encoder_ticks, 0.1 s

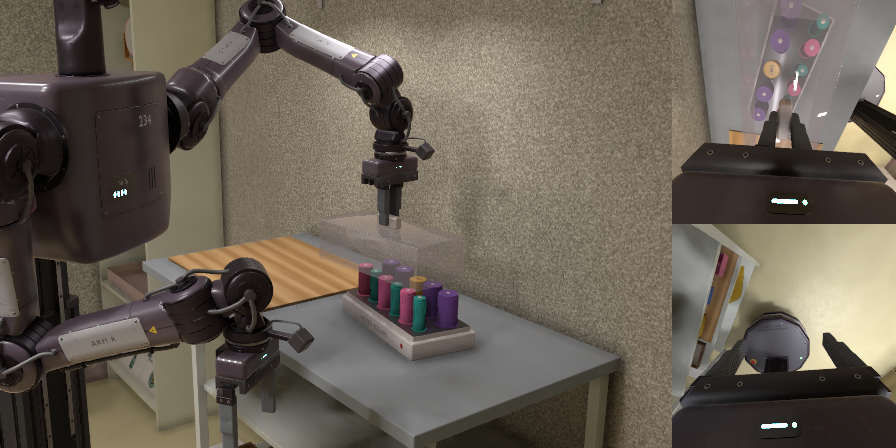R joints -8 -7 -14 117 -22 -113 34, 377 -92 39, 0 0 -100, 0 -100 0, 110. L joints -15 125 2 107 -65 28 90, 415 447 220, -1 0 -100, -48 -88 0, 18. Torso joints 731. Base. Camera 868 -1017 605, -35 90 -25, 93 36 0
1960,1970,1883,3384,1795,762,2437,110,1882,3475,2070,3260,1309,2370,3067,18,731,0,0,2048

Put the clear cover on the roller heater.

1960,1970,1883,3385,1795,761,2437,110,1795,3511,2142,3217,1330,2390,3000,9,730,0,0,2048
